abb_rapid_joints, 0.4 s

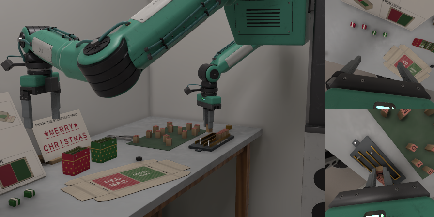R joints 6 73 -53 113 50 -58 -4, 333 -429 77, 0 0 -100, 74 -67 1, 20. L joints 41 42 -46 94 56 -98 36, 593 303 234, 0 0 -100, 0 -100 0, 110. Torso joints 829. Base. Camera -117 1284 486, 35 -92 -19, -94 -35 -1
T_ROB_R: MoveAbsJ [6.3,72.9,-53.3,112.6,50.0,-57.8,-3.7], vmax, fine, tool0;
T_ROB_R: g_MoveTo 19.6;
T_ROB_L: MoveAbsJ [41.2,41.8,-45.7,94.3,56.1,-98.1,36.0], vmax, fine, tool0;
T_ROB_L: g_MoveTo 110.0;
Set_torso [828.9];
Set_base [0.0,0.0,0.0];

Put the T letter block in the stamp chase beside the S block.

T_ROB_R: MoveAbsJ [6.0,75.0,-58.4,115.1,46.3,-54.2,-30.0], vmax, fine, tool0;
T_ROB_R: g_MoveTo 0.0;
T_ROB_L: MoveAbsJ [41.2,41.8,-45.8,94.2,56.1,-98.1,36.0], vmax, fine, tool0;
